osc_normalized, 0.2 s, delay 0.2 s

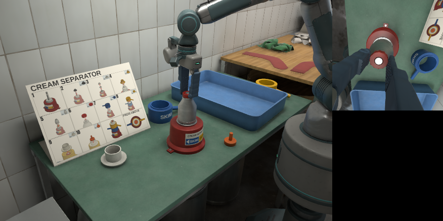R 498 302 223, 1 0 -100, 93 -37 1, 38. Base. Camera 36 1102 637, 50 -73 -47, -83 -56 0

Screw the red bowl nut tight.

[0.000, 0.000, 0.000, 0.000, 0.000, 0.000, 1.00, 0.000, 0.000, 0.000]
